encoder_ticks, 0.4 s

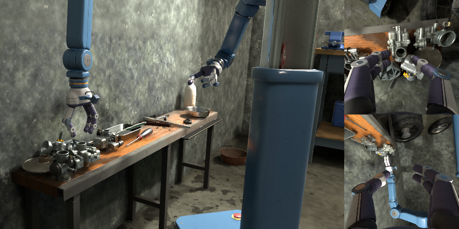R joints 75 -8 47 54 -80 122, 434 31 269, -54 74 -39, -83 -55 11, 49, tips 0 -34 146, 12 32 147, -12 32 147. L joints 81 48 85 -83 9 -17, 282 499 127, 0 -3 -100, -60 80 -2, 45, tips 0 31 145, 12 -31 146, -12 -31 146. Torso joints 785. Camera -862 554 460, 93 -30 -23, -30 -95 5
2904,1952,2584,2662,1142,3436,49,0,-34,146,12,32,147,-12,32,147,2964,2590,3016,1099,2150,1851,45,0,31,145,12,-31,146,-12,-31,146,785

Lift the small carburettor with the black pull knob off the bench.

2904,1952,2585,2662,1142,3436,49,0,-34,146,12,32,147,-12,33,147,2870,2523,2931,1081,2205,1953,44,0,31,145,12,-30,146,-12,-30,146,785
